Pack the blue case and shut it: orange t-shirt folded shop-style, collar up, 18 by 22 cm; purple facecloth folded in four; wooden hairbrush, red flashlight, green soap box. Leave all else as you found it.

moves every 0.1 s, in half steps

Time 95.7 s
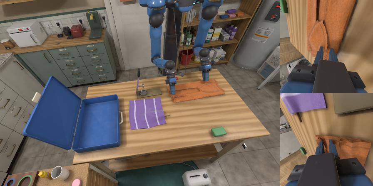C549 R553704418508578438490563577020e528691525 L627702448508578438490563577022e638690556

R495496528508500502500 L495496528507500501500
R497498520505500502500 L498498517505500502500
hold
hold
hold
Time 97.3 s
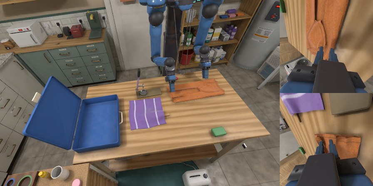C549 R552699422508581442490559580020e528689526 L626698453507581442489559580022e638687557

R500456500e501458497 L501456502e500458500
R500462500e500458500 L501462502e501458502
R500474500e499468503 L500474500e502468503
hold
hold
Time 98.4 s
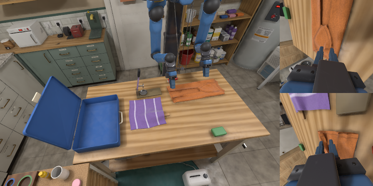C549 R552693425508582444479557580020e527680527 L623691448506582444499556583022e637679549

R496504521507470517504 L460504445511528487500
R497504523507472517500 L461502446511526487500
R497504523505472518505 L459502452510528485500
R496504521505472518500 L458504455510528485500
R497504520505472518500 L457504456511528487500
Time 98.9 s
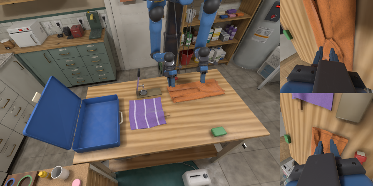C549 R551694431509587451449546572025e527680528 L612692433504587452529545584025e631679528

R498504517505472518500 L456504458511526487500
R497506515506472519500 L457506460511526487503
R496506514505472518500 L456506463511528487500
R498504513507470517503 L455504466511528487500
R499504510507470517500 L451504470510528490500
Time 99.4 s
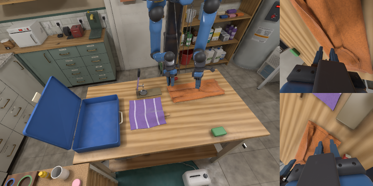C549 R550695435507590457426533558025e527680528 L601694423504591460553532578025e623675512

R499506507506472515500 L450504473511528491500
R499506507507474512500 L450506476514530492500
R499506507508472509500 L447506475516532496500
R499506507508472509500 L447508475514530497500
R499506507508474509500 L448508477514530497500
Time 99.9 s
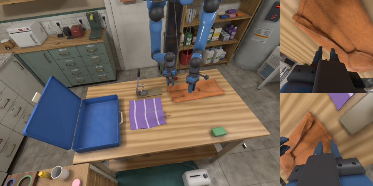C549 R550697437506594465408519535028e528680525 L585696415501596473578517561028e616668499

R499506507508472509500 L447508479514532497500
R501508506508472509500 L445508480514530497500
R501508506508472509500 L444510481515530498500
R499508507508472509500 L444510481515530498500
R498508505508474509500 L443510484514530497500
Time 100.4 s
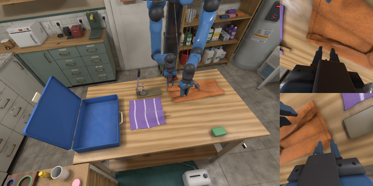C549 R550700439505596474401508509028e528680523 L569699409498599488593507537028e607657486

R500508504508474509503 L442510487514530497503
R500508504508472509500 L440510488514532497500
R499506503508474509500 L444508490512530498500
R501504502504484507500 L468504495508516498500
hold
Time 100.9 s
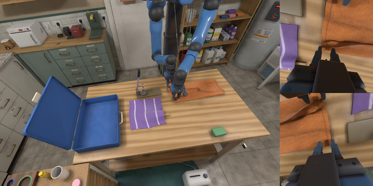C549 R550701439503598481401500488031e529680520 L555701406500600500599500513031e596640475

R501500502500500500500 L501500502
hold
hold
hold
hold
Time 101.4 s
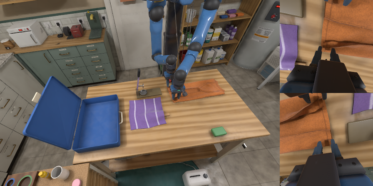C549 R550702440502598481401500487031e529680520 L555702406500600500599500513031e596640475

hold
R502506499503500501500 L504506500
R502514499504500500500 L507514501500502500500
R501516497507500501500 L506518499
R501516497507500501500 L505518497
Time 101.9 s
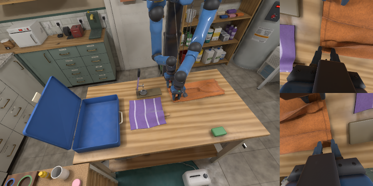C549 R550704439502599483401500487031e530680518 L556704406500600500599500512031e597640475

R501516497505500502500 L506518499
R499516498505502502500 L505516502
R500510500 L503508501
R500502500
L500500500
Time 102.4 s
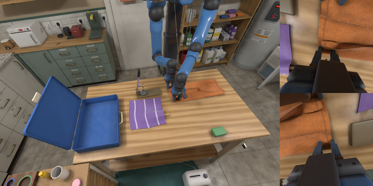C549 R550707439501599488401500488031e530679517 L557708406500600500599500512031e597640475

hold
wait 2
R500502500
R500504500 L500504500
R500504500
R500506500 L500504500
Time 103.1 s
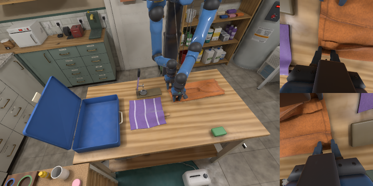C549 R550708439501599488401500488031e530679517 L557708406500600500599500512031e597640475

R500506500
R500506500 L500504500
R500506500
L500504500
L500506500
R500506500
hold
L500506500
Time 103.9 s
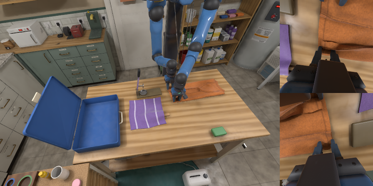C549 R551709439501599488401500488031e530679517 L557709406500600500599500512031e597640474

R499508498502500499494 L500508500500500500494
hold
R500506500 L501506502
hold
hold
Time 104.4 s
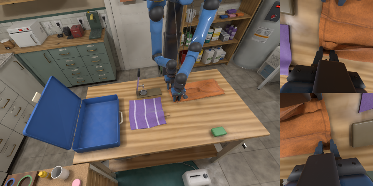C549 R551709439502599488401501488025e530679517 L557709406499600500599501512025e597640475

hold
R499506498500500500495 L502508499502500499495
hold
R499508498 L503506501
hold
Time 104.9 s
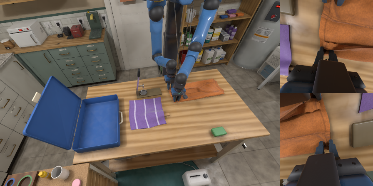C549 R551709439502599488401501488021e530679517 L557709406499600500599501512020e597640474

R500508500501500502494 L502508499499500498494
hold
R497506499 L501508502
hold
R500508500500500500495 L503508501500500500495
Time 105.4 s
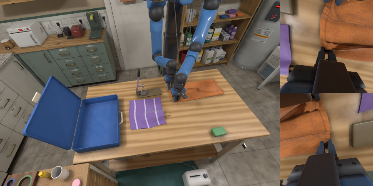C549 R551709438502599488401500488010e530679517 L557709406500600499599500512010e597640474

hold
hold
hold
R499508498503500501497 L503508501502500499497
R499508498503500501497
hold
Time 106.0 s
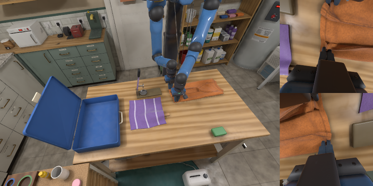C549 R551709438502599488401500488006e530679517 L557709406499600500599501512006e597640474

hold
hold
hold
hold
hold
hold
hold
hold
hold
hold
hold
hold
hold
L501510502
hold
L501508502
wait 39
R498506501500500500497 L503508501502500499497
hold
hold
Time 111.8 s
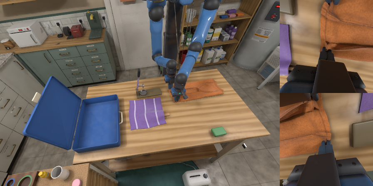C549 R551709439502599488401501488003e530679517 L557709406499600500599501512004e597640474

L501508502
hold
L501508502499500498497
hold
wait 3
R499504498 L501504502
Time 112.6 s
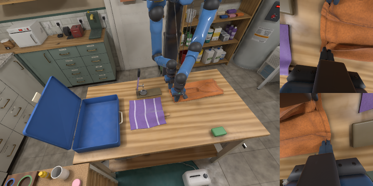C549 R551709439502599488401501488003e530679517 L557709406500600500599500512003e597640474

R499496498e499488503 L501496502e500490500
R500482500e499474503 L500482500e500474500
R500466500e499464503 L500466500e500462500
R499452503e500460500 L501452502e503462501
R499446503e501458497 L501446502e503462501
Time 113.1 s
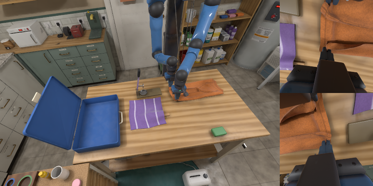C549 R550700439502599488401501488003e530672517 L557700406500600500599500512003e597633475

R500454500e501460497 L501454502e502460499
R499460498e500460500 L500460500e500458500
R500462500e500460500 L500462500e500458500
R500460500e501460502 L500460500e500458500
R500460500e500460500 L500460500e500458500
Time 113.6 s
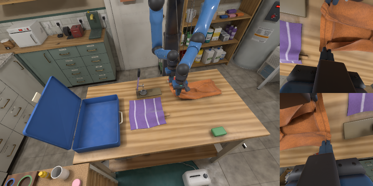C549 R550688438502599488401500488003e530661517 L557689406500600500599500512003e597622475

R500460500e500460500 L500460500e500460500
R501460502e500460500 L500458500e500460500
R500460500e501460502 L500460500e500460500
R500460500e500460500 L500460500e500460500
R500462500e501460502 L500462500e500460500
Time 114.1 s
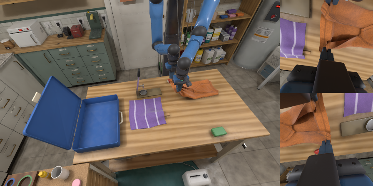C549 R551677438502599488401500488003e530650517 L557677406500600500599500512003e597611475

R500464500e499460503 L500464500e500460500
R501470502e498460505 L501468502e499458498
R501480502e498470505 L501480502e499468498
hold
L500500500
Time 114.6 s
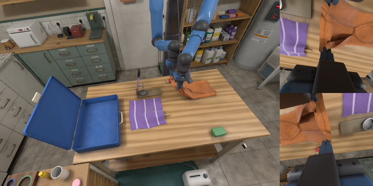C549 R551672439502599488401500488003e530641518 L558672406500600500599500512003e597602475

L499498498
hold
hold
hold
hold
hold
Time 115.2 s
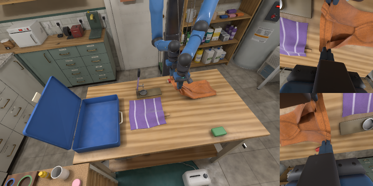C549 R551672438502599488401500488003e530641518 L557672406500600500599500512003e597602474

hold
B500505500
B500516500
B499529500
B499539500
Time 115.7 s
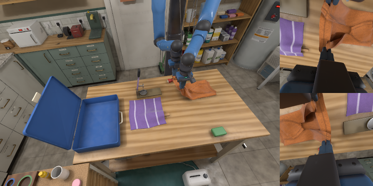C549 R558672439503599489401501488003e536641519 L564672407501600500599499512003e603602475

B499547500
R511496503499500503500 B498553500
R503498501 B498555500
B499552500
B499547500
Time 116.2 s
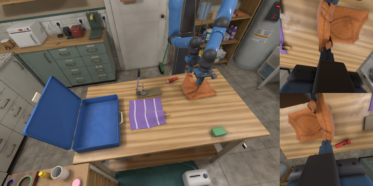C549 R589672444501599488401500488003e565641523 L596672412500600500599500512003e632602480

B499540499
B499530499
B499518500
hold
hold
